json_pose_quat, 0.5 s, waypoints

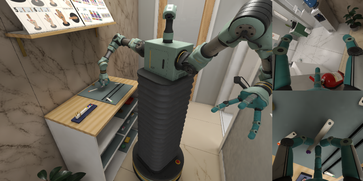R 233 -594 47, 3 -6 -100, -45 89 -6, 15, tips 0 -20 133, 13 8 130, -9 7 132. L 249 522 393, 90 -12 -41, -26 -92 -30, 142, tips 0 82 147, 71 -41 147, -71 -41 147. Base. Camera 761 600 732, -53 -68 -51, -78 63 -1
{"right": {"position": [0.233, -0.594, 0.047], "rotation": [0.008, -0.232, 0.972, -0.031], "gripper": 0.015, "thumb": [0.000, -0.020, 0.133], "index": [0.013, 0.008, 0.130], "middle": [-0.009, 0.007, 0.132]}, "left": {"position": [0.249, 0.522, 0.393], "rotation": [0.053, -0.817, 0.196, -0.540], "gripper": 0.142, "thumb": [0.000, 0.082, 0.147], "index": [0.071, -0.041, 0.147], "middle": [-0.071, -0.041, 0.147]}, "base": [0.000, 0.000, 0.000]}

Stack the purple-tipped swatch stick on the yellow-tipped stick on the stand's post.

{"right": {"position": [0.330, -0.522, 0.069], "rotation": [0.018, -0.635, 0.760, -0.137], "gripper": 0.001, "thumb": [0.000, -0.016, 0.131], "index": [0.013, 0.007, 0.130], "middle": [-0.008, 0.002, 0.130]}, "left": {"position": [0.250, 0.523, 0.392]}}
